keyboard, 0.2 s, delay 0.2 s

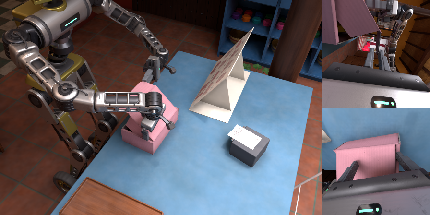R -19 918 825, -1 94 33, -47 29 -84, 109. L -58 856 1030, -36 0 -93, -6 -100 2, 14. Base. Camera 1023, 1 70 71, 100 -1 0

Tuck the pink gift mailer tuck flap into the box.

L> a17 r1 w12 i1 e1 l15 x12
